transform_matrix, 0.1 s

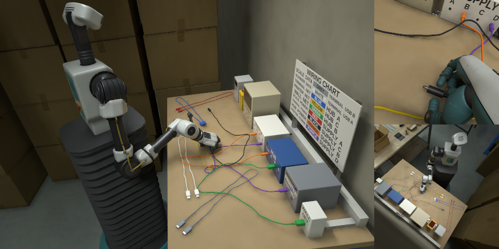R 413 -260 836, 19 31 -93, 86 -51 0, 12, tips 18 28 106, 18 66 108, 6 44 74, -10 40 66, -22 39 60. Base. Camera -209 -1138 1658, 42 73 -53, 83 -55 -10
matrix: 0.476 0.859 0.188 0.413 0.801 -0.512 0.311 -0.260 0.364 0.002 -0.932 0.836; gripper: 0.012; thumb: 0.018 0.028 0.106; index: 0.018 0.066 0.108; middle: 0.006 0.044 0.074; ring: -0.010 0.040 0.066; little: -0.022 0.039 0.060
base: 0.000 0.000 0.000

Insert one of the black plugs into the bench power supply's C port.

matrix: 0.476 0.859 0.186 0.413 0.801 -0.511 0.311 -0.260 0.362 0.001 -0.932 0.834; gripper: 0.005; thumb: 0.017 0.033 0.106; index: 0.018 0.061 0.108; middle: 0.007 0.044 0.074; ring: -0.010 0.040 0.067; little: -0.021 0.039 0.060
